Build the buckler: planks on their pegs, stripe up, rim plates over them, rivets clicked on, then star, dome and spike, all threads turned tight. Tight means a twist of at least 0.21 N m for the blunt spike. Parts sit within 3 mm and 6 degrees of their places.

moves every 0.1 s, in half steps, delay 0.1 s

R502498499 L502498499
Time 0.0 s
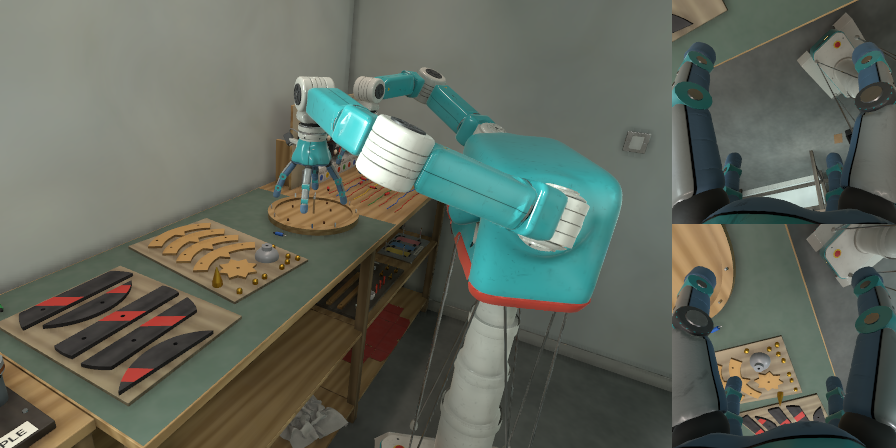C523 R526592576500600500490500401126t500427623i572500623m500572623r428500623e577538628 L492584479500600501511499599126t500573623i573500623m500427623r427500623e525542415

R502492499 L502492499
R503478501e494502506 L502478499e496494500
R503460501e491496509 L503460501e494482501
R503450501e491486508 L504448503e495472503
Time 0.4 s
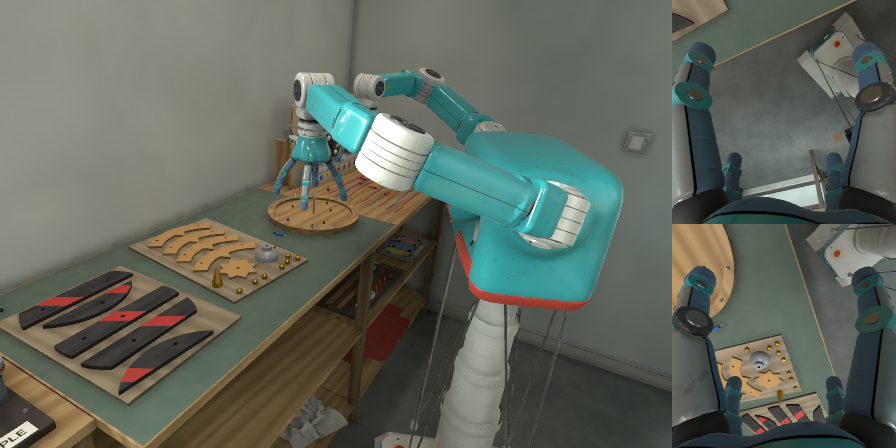C523 R526589576500600500489500401126t500427623i572500623m500572623r428500623e576539628 L492581479500600501511499599126t500573623i573500623m500427623r427500623e525541415

R502444499e490482503 L503446501e497468504
R502450499e492482502 L502452499e498468501
R502456499e492482502 L502456499e498470501
R503462501e492484502 L502462499e496474500
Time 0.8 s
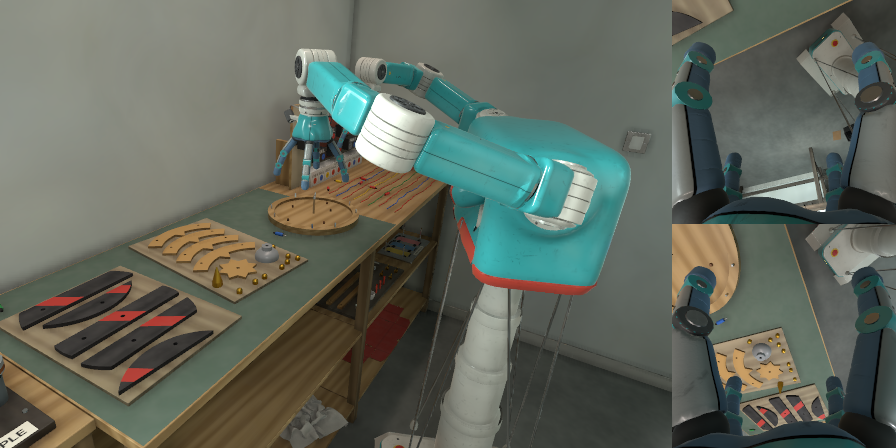C523 R526578575500600500489500401126t500427623i572500623m500572623r428500623e575535629 L492570479500600501511499599126t500573623i573500623m500427623r427500623e524534415

R503474501e493488504 L502472499e495480498
R502488499e496500505
L503498501
hold
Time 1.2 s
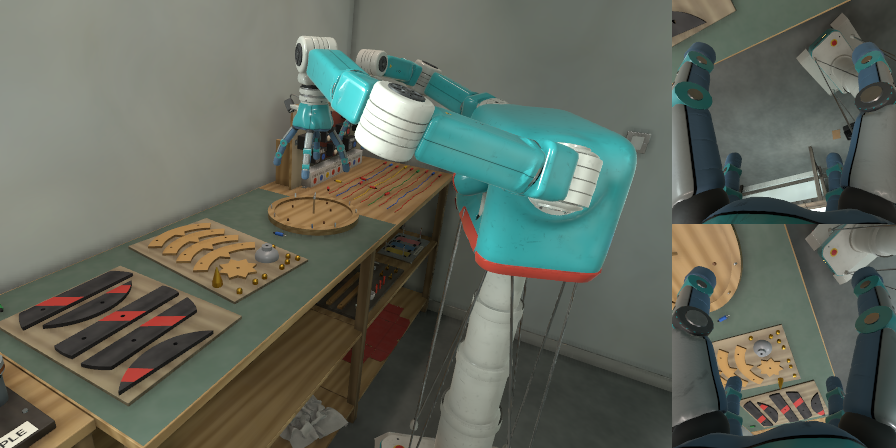C523 R526574575500600500490500401126t500427623i572500623m500572623r428500623e573533630 L492566479500600501511499599126t500573623i573500623m500427623r427500623e524530415

hold
hold
E505501
E523503
E552507
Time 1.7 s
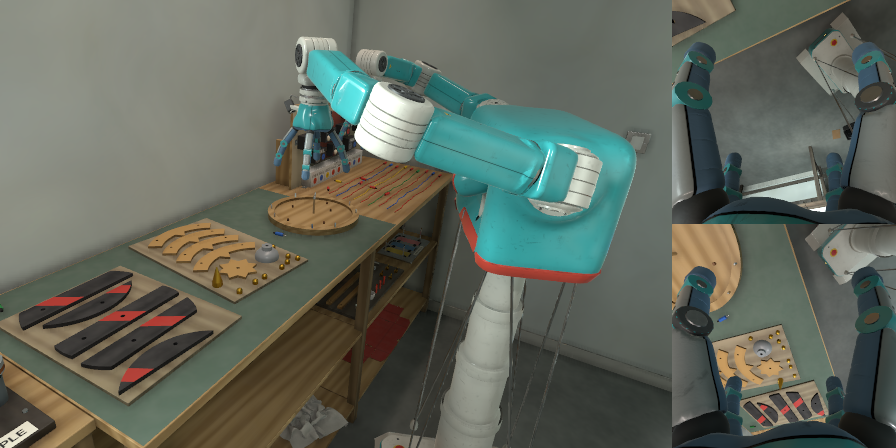C523 R526574575500600500490500401126t500427623i572500623m500572623r428500623e573533630 L492566479500600501511499599126t500573623i573500623m500427623r427500623e524530415

E585511
E615515
E636518
E647520
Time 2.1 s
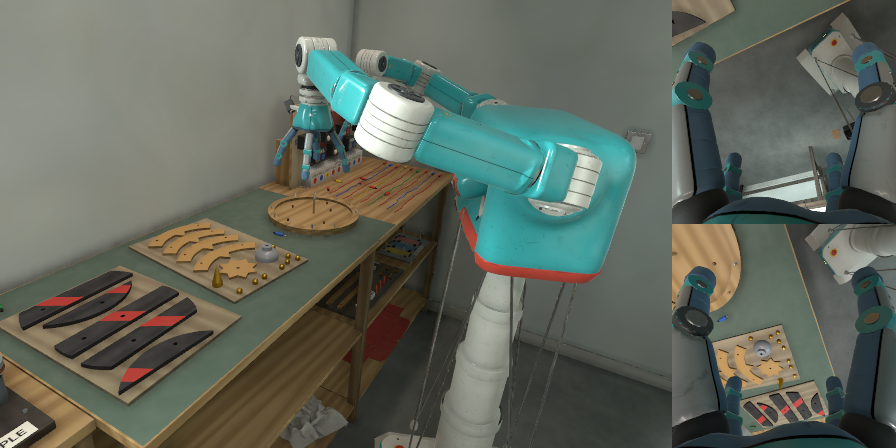C523 R526574575500600500490500401126t500427623i572500623m500572623r428500623e573533630 L492566479500600501511499599126t500573623i573500623m500427623r427500623e524530415

E644520
E628517
E602514
E568509
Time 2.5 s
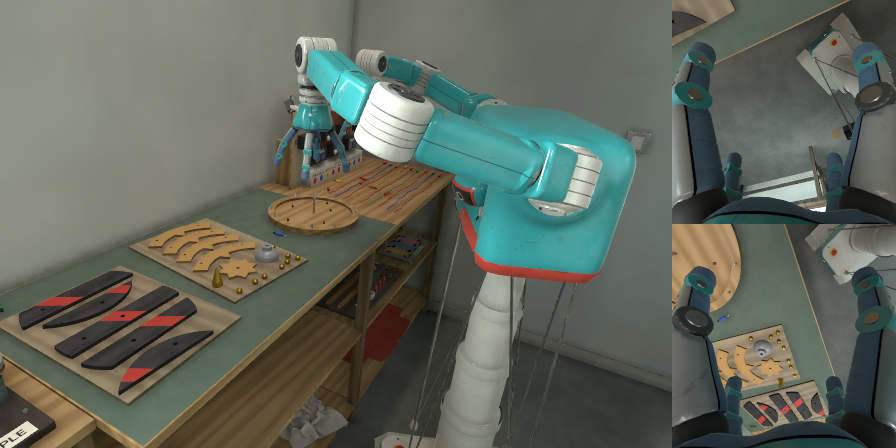C523 R526574575500600500490500401126t500427623i572500623m500572623r428500623e573533630 L492566479500600501511499599126t500573623i573500623m500427623r427500623e524530415

hold
hold
hold
hold
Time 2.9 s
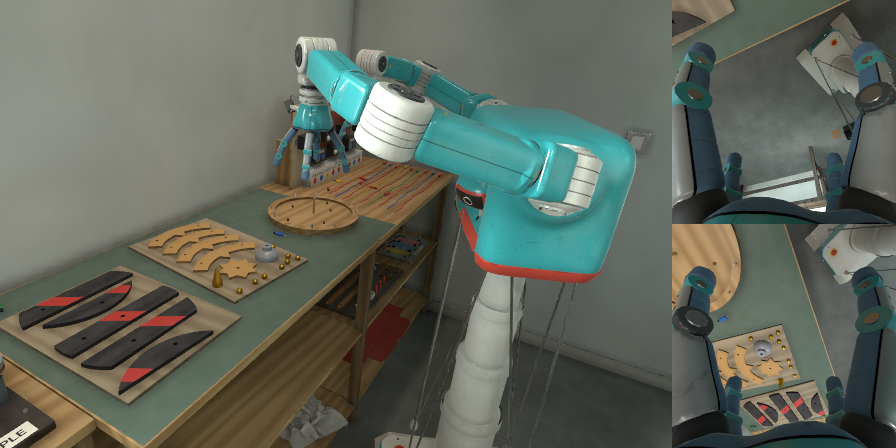C523 R526574575500600500489500401126t500427623i572500623m500572623r428500623e573533630 L492566479500600501511499599126t500573623i573500623m500427623r427500623e524530415

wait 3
Ri502500499r498500499
Ri509500496r491500496
Ri512500494r488500494
Ri520500488r480500488
hold
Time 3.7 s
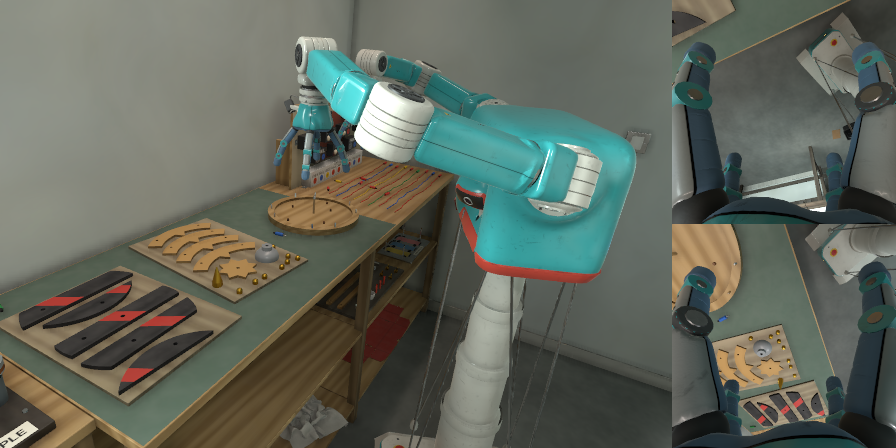C523 R526574575500600500489500401126t500427623i579500621m500572623r421500621e573533630 L492566479500600501511499599126t500573623i573500623m500427623r427500623e524530415

Ri512500491r488500491
Ri506500495r494500495
hold
Rt500501500m500499500
Rt500509500m500491500
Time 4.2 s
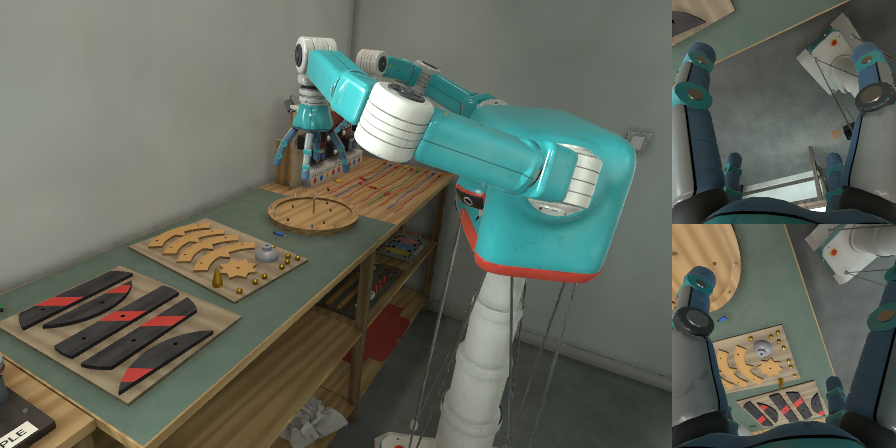C523 R526574575500600500489500401126t500427623i595500609m500572623r405500609e573533630 L492566479500600501511499599126t500573623i573500623m500427623r427500623e524530415

Rt500512500m500488500
Rt500511500m500489500 L503496500e503490500
Rt500509499m500490499
Rt500507500m500490500
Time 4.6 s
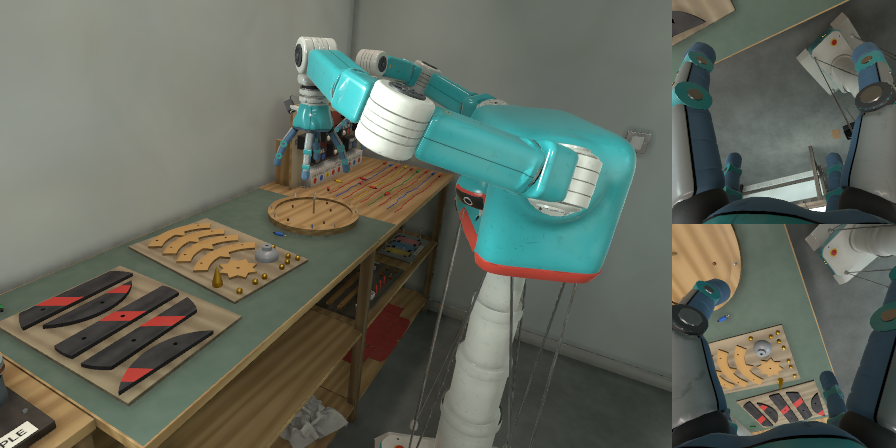C523 R526574575500600500490500401107t500439623i596500609m500560624r404500609e573533630 L492566479500600500511500599126t500573623i573500623m500427623r427500623e524530415

Rt500505500m500489500
Rt500505500m500488500
Rt500506500m500489500
Rt500507500m500489500
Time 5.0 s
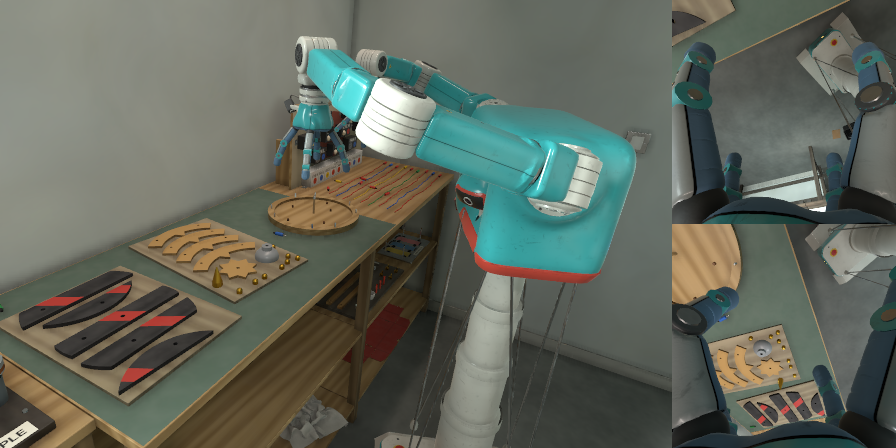C523 R526574575500600500489500401088t500447623i596500609m500548623r404500609e573533630 L492566479500600501511499599126t500573623i573500623m500427623r427500623e524529415

Rt500508500m500495500
Rt500508500m500495500
Rt500508500m500496500
Rt500504500
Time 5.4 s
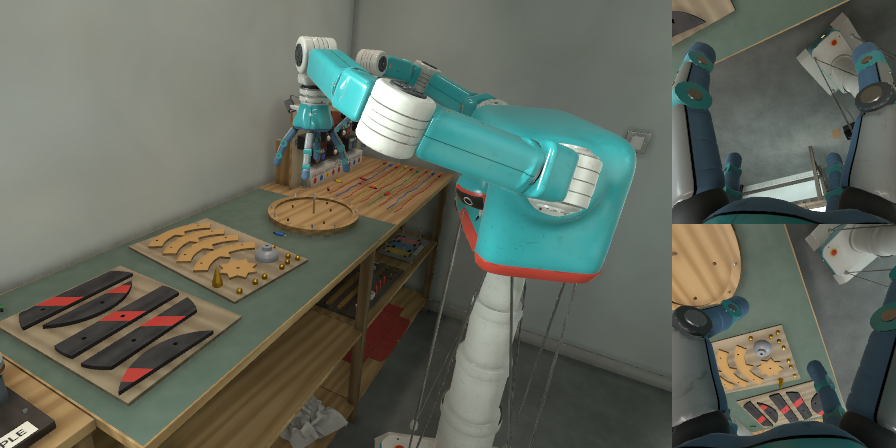C523 R526574575500600500489500401071t500456623i596500609m500540623r404500609e573533630 L492566479500600501511499599126t500573623i573500623m500427623r427500623e524529415

Rt500505500
Rm500495499
Rt500509498i498500501m500487497r502500501
Rt500502500i500500499m500501500r500500499
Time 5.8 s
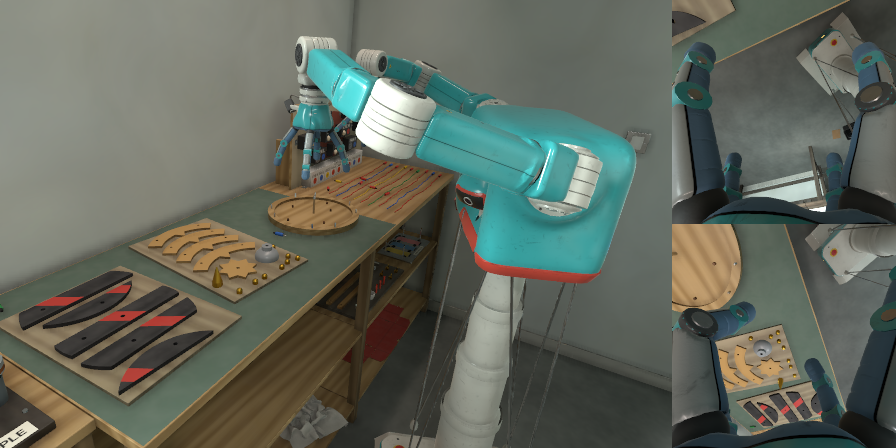C523 R526574575500600500489500401061t500461623i596500609m500536623r404500609e573533630 L492566479500600501511499599126t500573623i573500623m500427623r427500623e524529415

Ri501500499m500504500r499500499
Rm500507501
hold
hold
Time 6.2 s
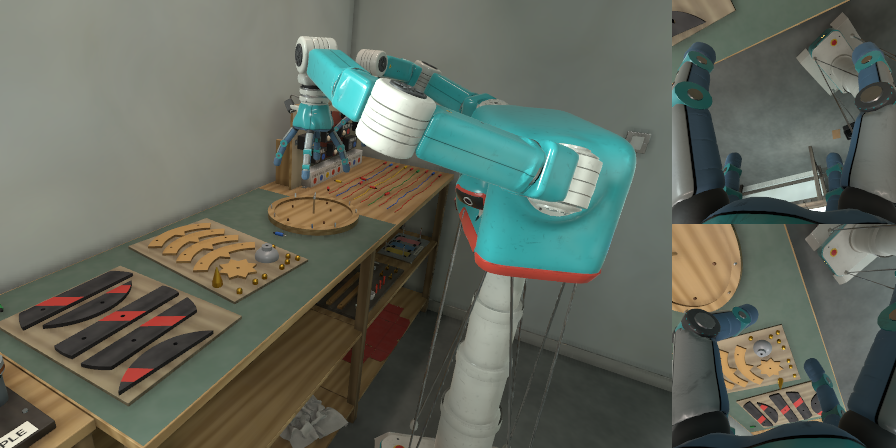C523 R526574575500600500489500401061t500463623i597500608m500537623r403500608e573533630 L492566479500600501511499599126t500573623i573500623m500427623r427500623e524529415

hold
R503496500
R504494501 L503494500
hold
R503496500
hold
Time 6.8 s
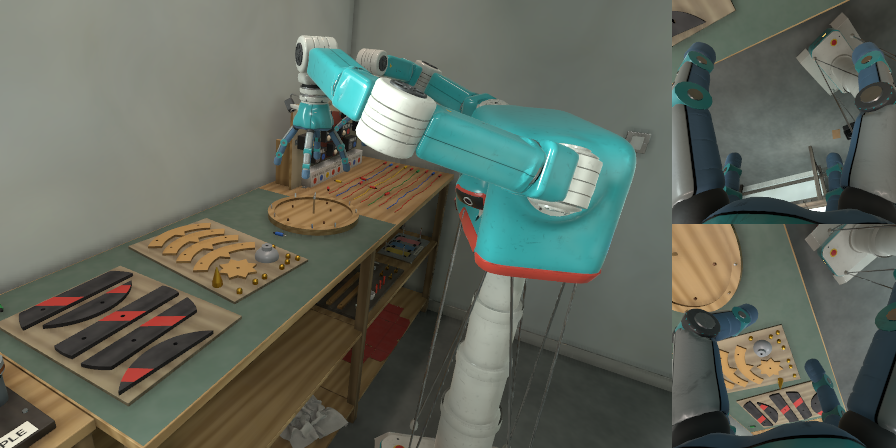C523 R526574576500600500490500401061t500463623i597500608m500537623r403500608e573533630 L492566479500600501511499599126t500573623i573500623m500427623r427500623e524529415

hold
B499500501
B496500510
B490500526
L507496498 B483500543
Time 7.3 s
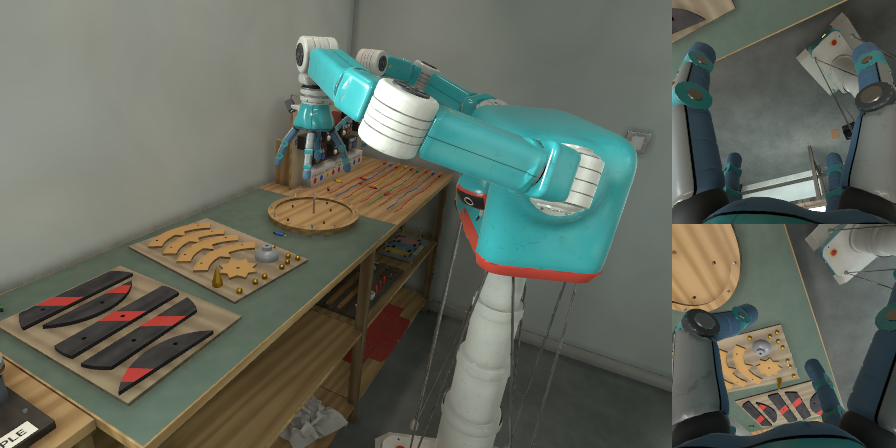C523 R525574574500600500491500400061t500463623i597500608m500537623r403500608e573533630 L493566477500600500509500600126t500573623i573500623m500427623r427500623e525529415

R507494495 L509494495 B478501556
B474502567
L501498499 B473503575
R497500500 B473504582
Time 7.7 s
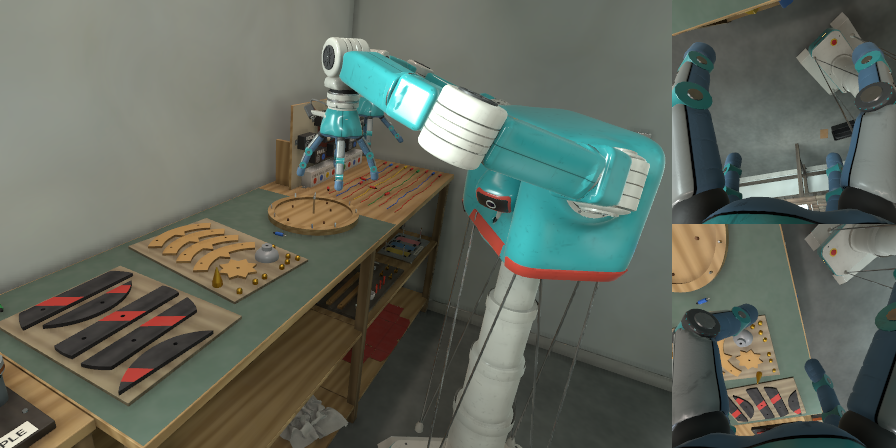C523 R527573562500600500504500400061t500463623i597500608m500537623r403500608e565533624 L508565462500600501496499600126t500573623i573500623m500427623r427500623e545529405

B476505583
B480507576
B486509563
B493510546
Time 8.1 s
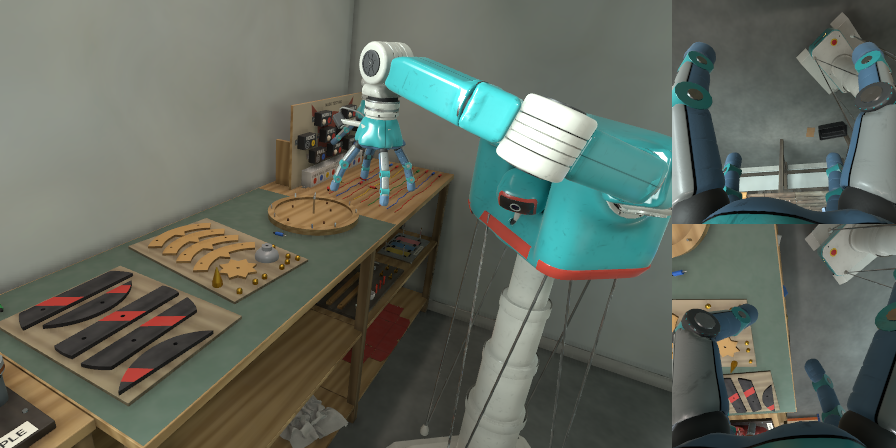C523 R527573549500600500519500402061t500463623i597500608m500537623r403500608e556533616 L524565447499600501481499598126t500573623i573500623m500427623r427500623e570529396

hold
R498498501 L496500501
R502498506
L507494507
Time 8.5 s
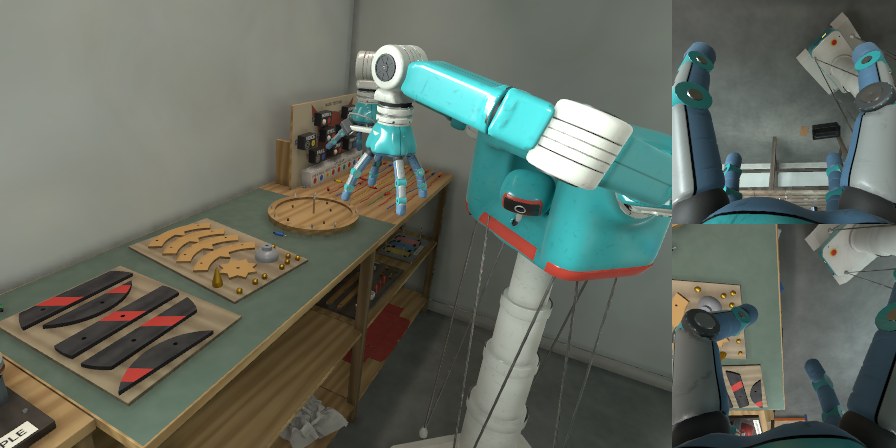C523 R523574542500600500526500403061t500463623i597500608m500537623r403500608e548533610 L527566440500600501475499597126t500573623i573500623m500427623r427500623e580529392

hold
hold
hold
hold
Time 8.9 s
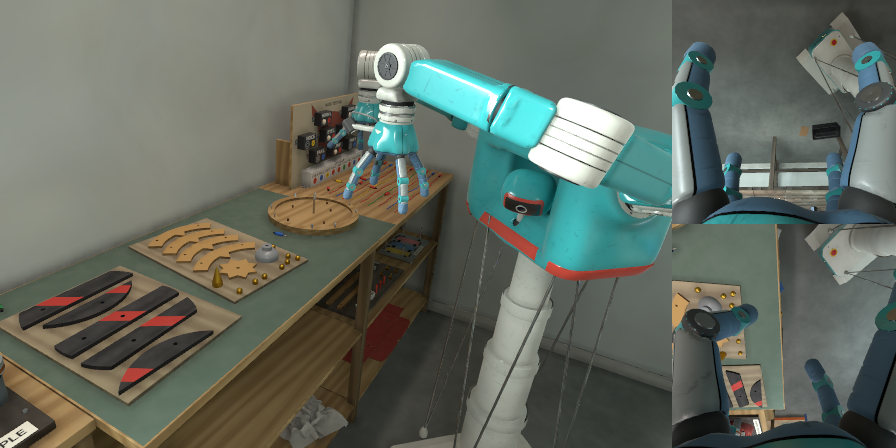C523 R524574542500600500526500403061t500463623i597500608m500537623r403500608e549533610 L528566440500600501475499597126t500573623i573500623m500427623r427500623e580529392

hold
B500500500
B503500503
B509500510
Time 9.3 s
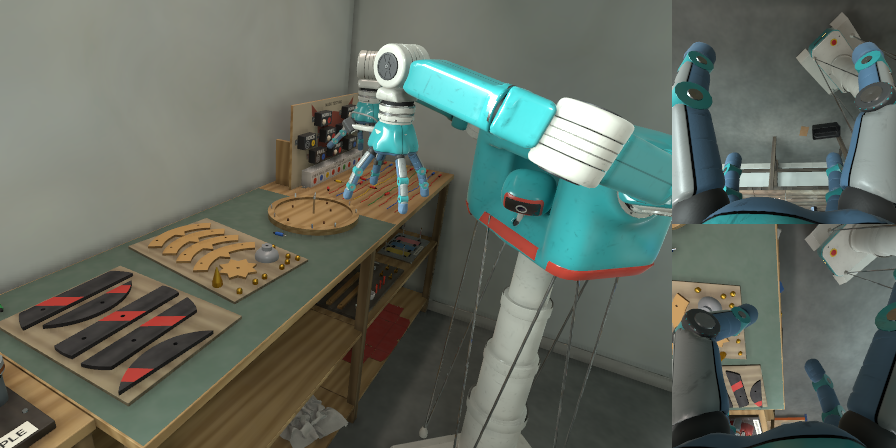C523 R524574542500600500526500403061t500463623i597500608m500537623r403500608e549533610 L528565440500600500475499597126t500573623i573500623m500427623r427500623e580529392

B518500518
B526501523
R495500496 B535502528
L498500496 B542502533
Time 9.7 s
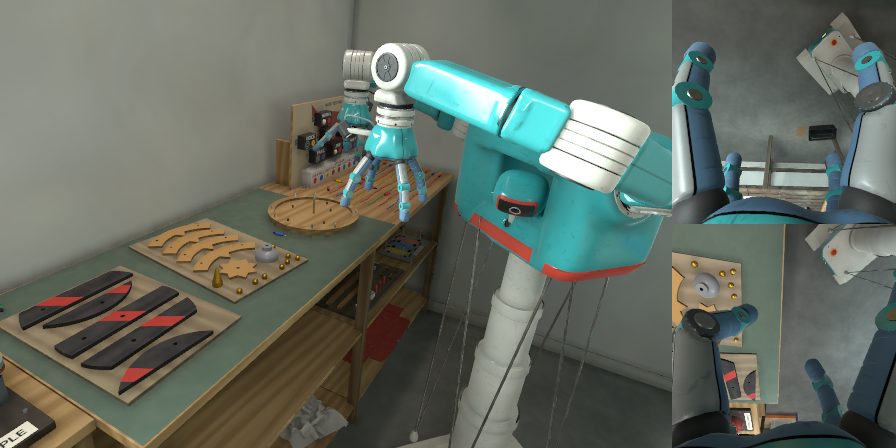C523 R513573530500600500534500406061t500463623i597500608m500537623r403500608e534533602 L525565429499600500466499594126t500573623i573500623m500427623r427500623e581529387

B549503539
B555504544
B560505548
R499498496 B564506552
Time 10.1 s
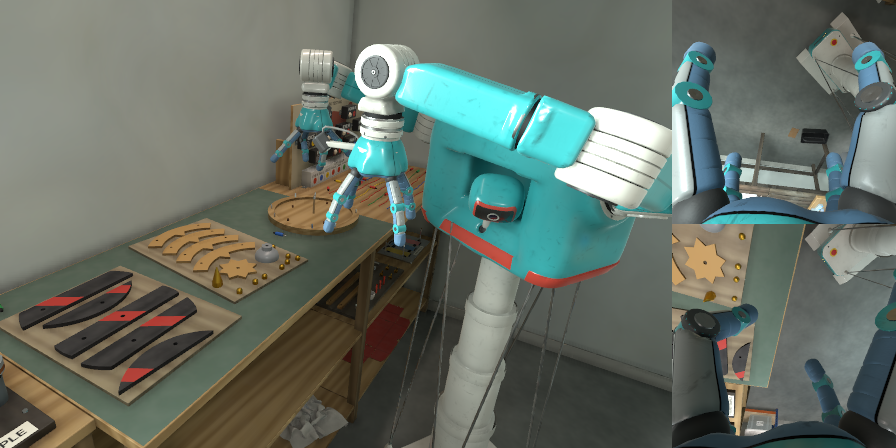C523 R488574502500600500550500413061t500463623i597500608m500537623r403500608e499533578 L517565404499600500451499587126t500573623i573500623m500427623r427500623e580529373

B568508554
B570510555
B570511556
B570512555
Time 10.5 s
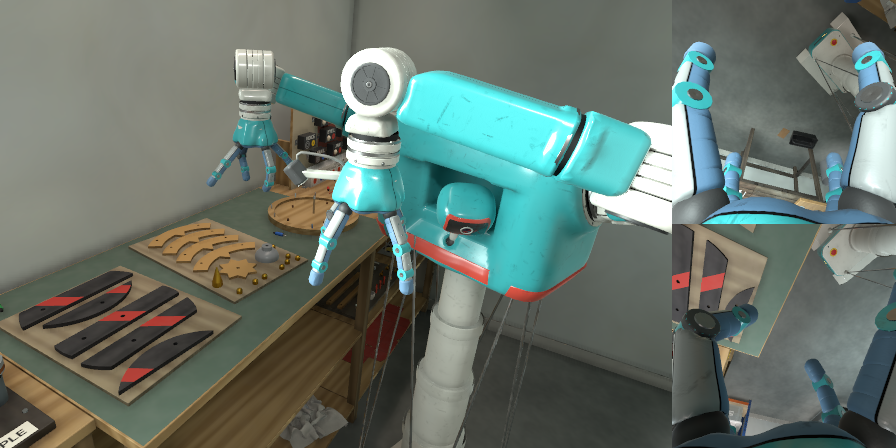C523 R462574460500600500568500426061t500463623i597500608m500537623r403500608e457533537 L513566371499600500433499574126t500573623i573500623m500427623r427500623e581529355

B569514552
B566516550
B563517547
B559519541
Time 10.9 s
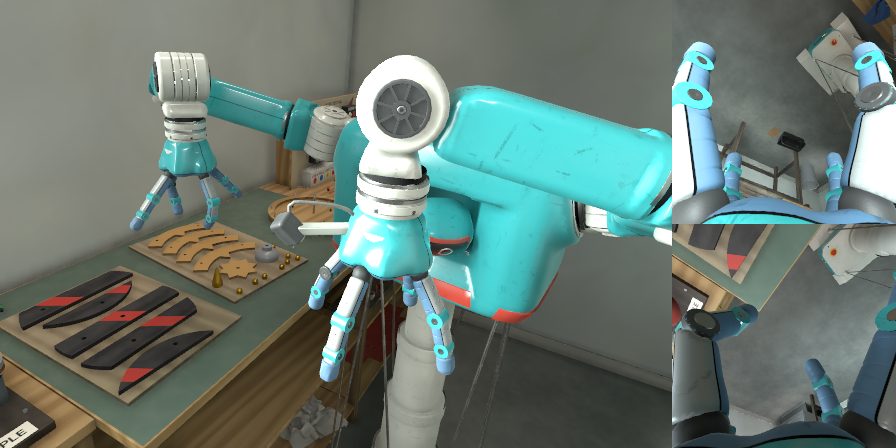C523 R446574412500600500582500443061t500463623i597500608m500537623r403500608e424533486 L515566337499600500418499557126t500573623i573500623m500427623r427500623e585529336

B553520535
B547521529
B539523521
B532524513
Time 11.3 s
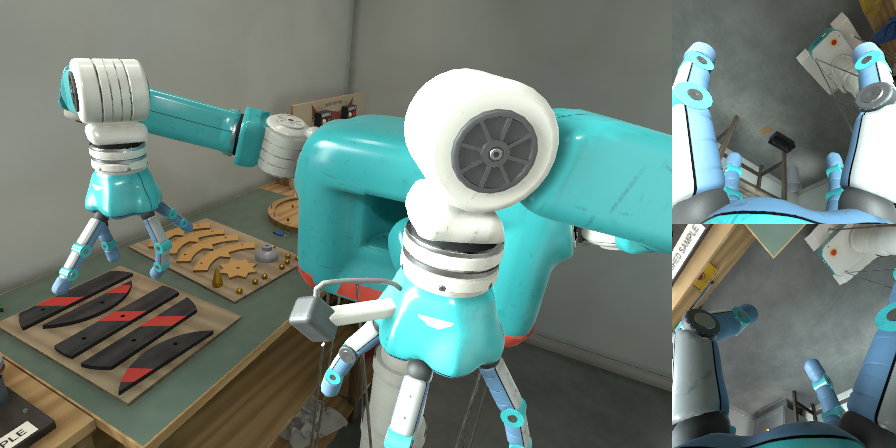C523 R440574374500600501591500458061t500463623i597500608m500537623r403500608e405533441 L521566311499600500410499543126t500573623i573500623m500427623r427500623e591529322

B525525505
R503496510 L502494507 B517526496
R502496507 B509527487
hold
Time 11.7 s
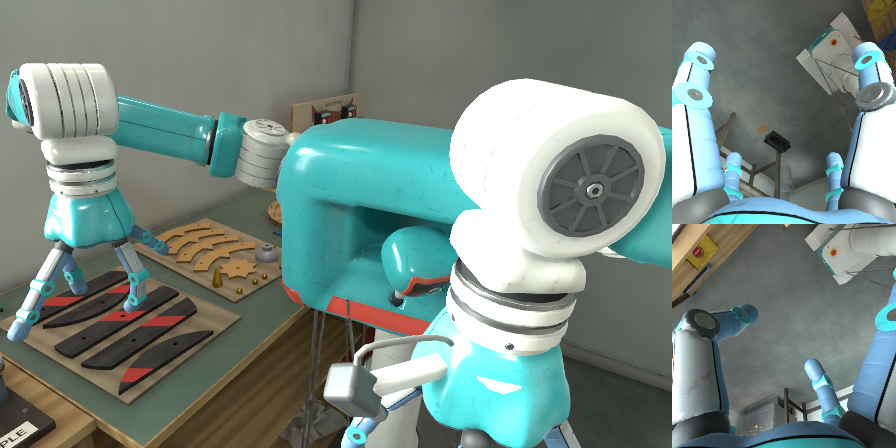C523 R440574359500600501593500464061t500463623i597500608m500537623r403500608e399533419 L524566301499600500407499537126t500573623i573500623m500427623r427500623e594529316

hold
hold
hold
hold
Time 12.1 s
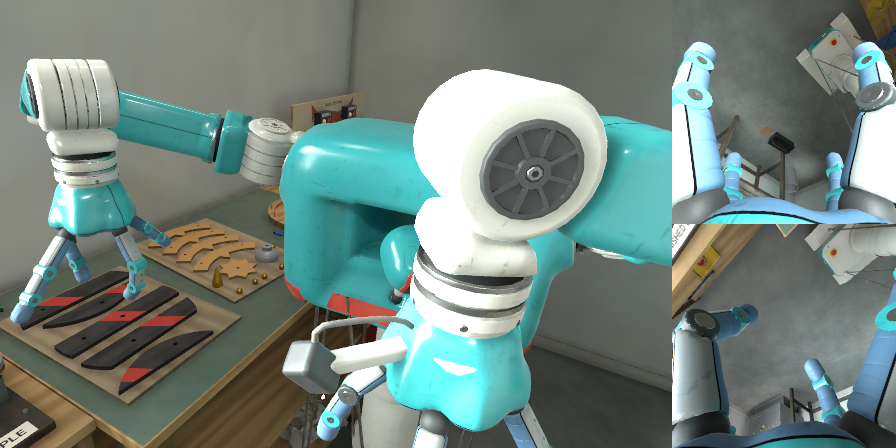C523 R438573364500600500592500460061t500463623i597500608m500537623r403500608e400533425 L520565303499600500409499540126t500573623i573500623m500427623r427500623e590529314

hold
hold
hold
hold
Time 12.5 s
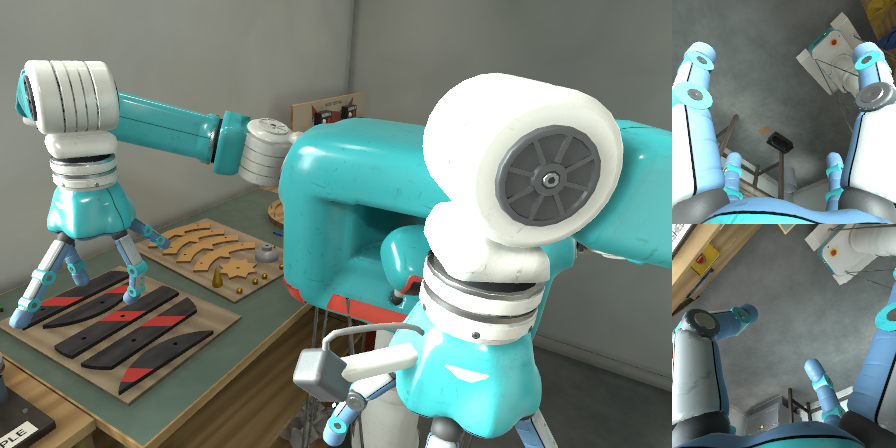C523 R438574363500600500592500461061t500463623i597500608m500537623r403500608e400533423 L521565303499600500408499539126t500573623i573500623m500427623r427500623e591529314

B500500500
B496500499
B486500495
B471501491
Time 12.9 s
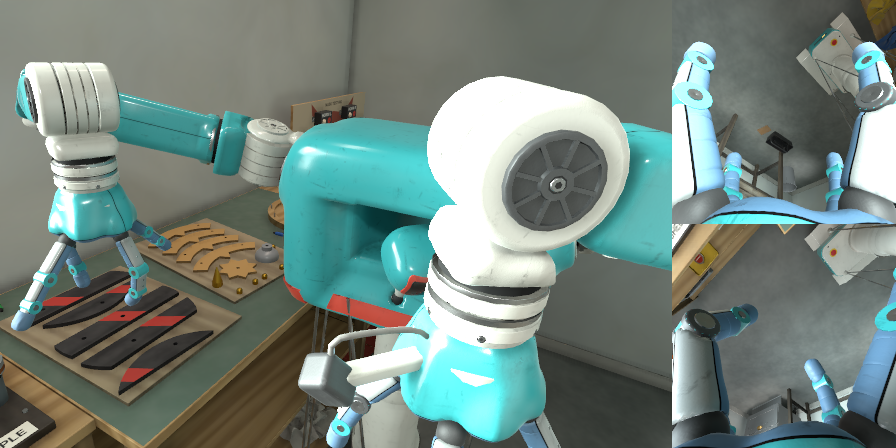C523 R439574364500600501592500461061t500463623i597500608m500537623r403500608e400533424 L521566303499600500408499540126t500573623i573500623m500427623r427500623e592529316

B458499498
B449498496
B445498491
B446498487
